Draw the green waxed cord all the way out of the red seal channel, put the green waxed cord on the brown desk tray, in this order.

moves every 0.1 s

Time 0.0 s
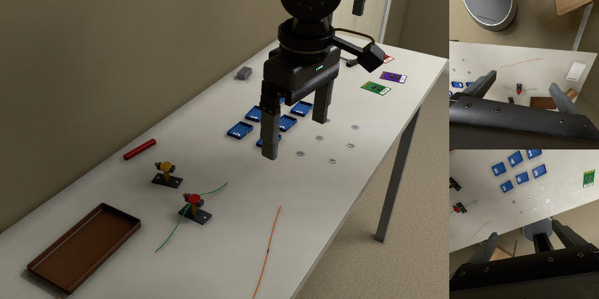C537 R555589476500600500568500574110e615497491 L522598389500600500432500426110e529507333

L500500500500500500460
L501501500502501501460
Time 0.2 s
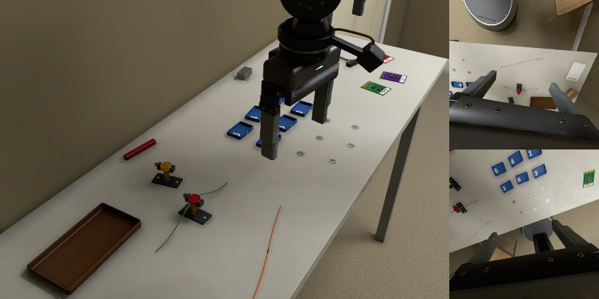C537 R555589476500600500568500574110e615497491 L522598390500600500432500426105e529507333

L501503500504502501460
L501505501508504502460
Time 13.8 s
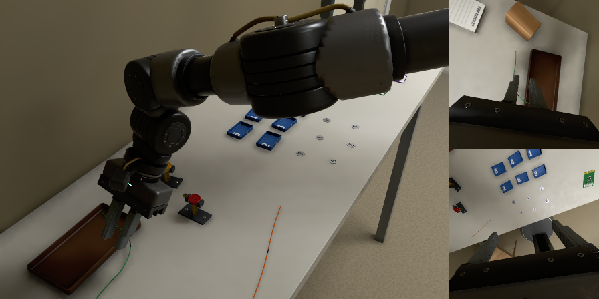C537 R555589476500600500568500574110e615497491 L451651388461587468419484556020e515561371

L505521486495489495500
L505516490496492496500
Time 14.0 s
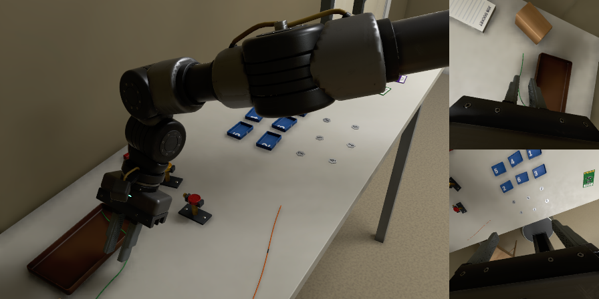C537 R555589476500600500568500574110e615497491 L452656385467587463414489550020e516565377

L503510494497495498500
L502505496
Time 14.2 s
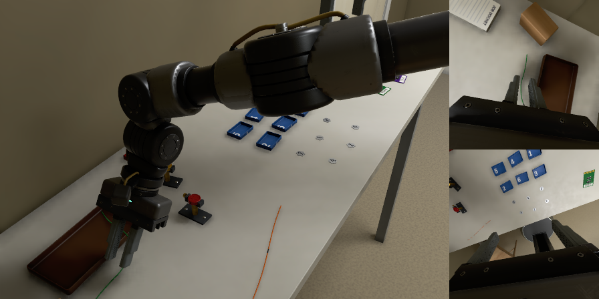C537 R555589476500600500568500574110e615497491 L452658384469586460413491548020e517568382

L501501499499499500500
hold
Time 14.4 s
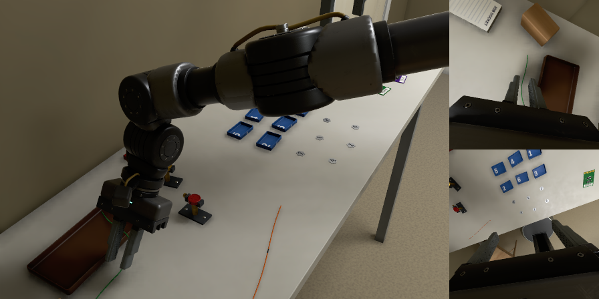C537 R555589476500600500568500574110e615497491 L452658384470586460412491547020e518568383

hold
L500500500
L500502500
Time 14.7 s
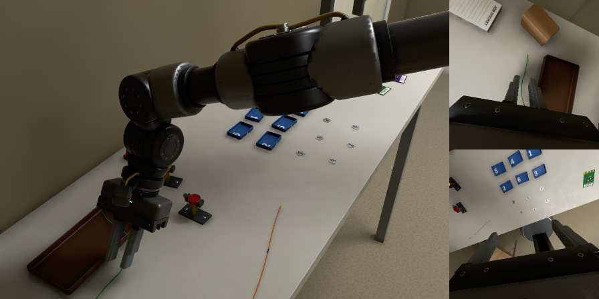C537 R555589476500600500568500574110e615497491 L452658384469586459412491547020e518568383

L500504500
L500506500
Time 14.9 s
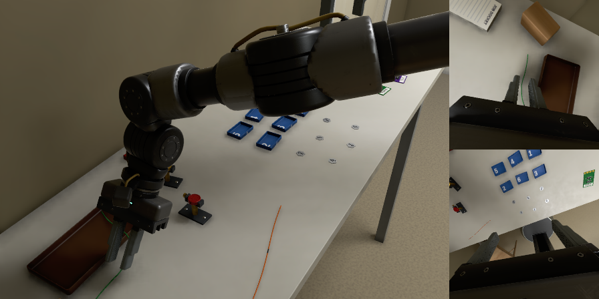C537 R555589476500600500568500574110e615497491 L452659384470586459412491547020e518569384

L501506501
L501506502
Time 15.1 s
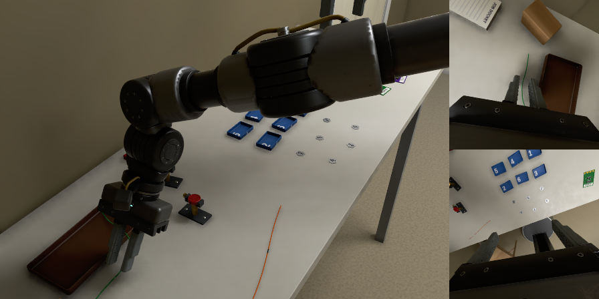C537 R555589476500600500568500574110e615497491 L452660384470586459412491547020e519570385

L500505501
L500505501
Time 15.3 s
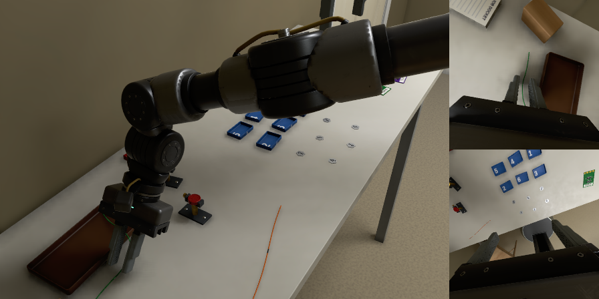C537 R555589476500600500568500574110e615497491 L452661384469586459412491547020e519571386

L500505500
L501505501
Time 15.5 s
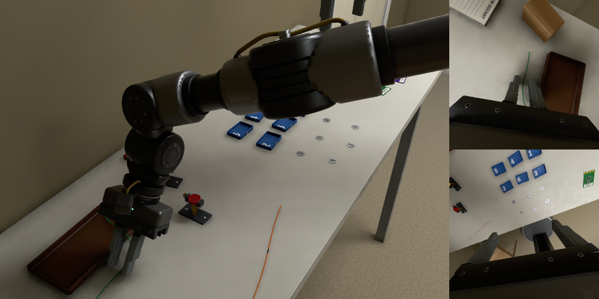C537 R555589476500600500568500574110e615497491 L452662384470586460412491547020e519572387

L501504501
L500503501
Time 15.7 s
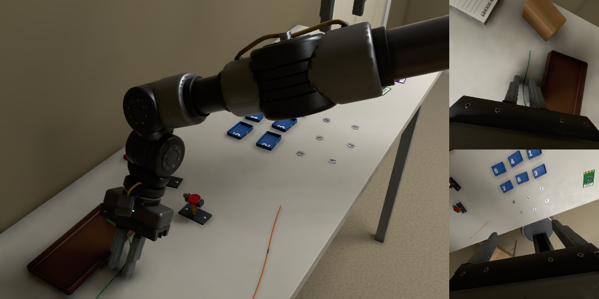C537 R555589476500600500568500574110e615497491 L452663385470586459412491547020e520573388

L500502500
L500500500
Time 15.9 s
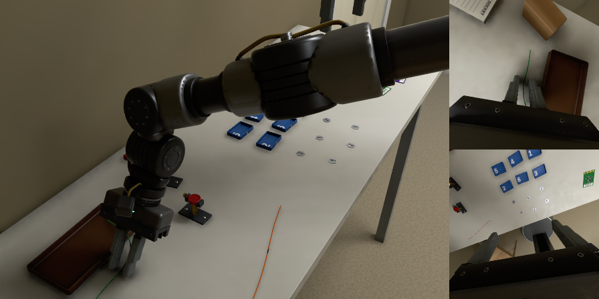C537 R555589476500600500568500574110e615497491 L452664385469586459412491547020e520573388

hold
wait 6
L500499500500500500480
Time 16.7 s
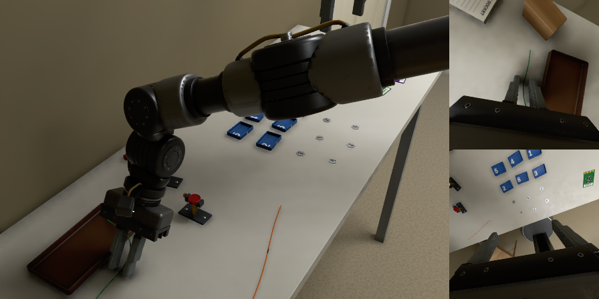C537 R555589476500600500568500574110e615497491 L452664385470586459412491547020e520573388

hold
hold
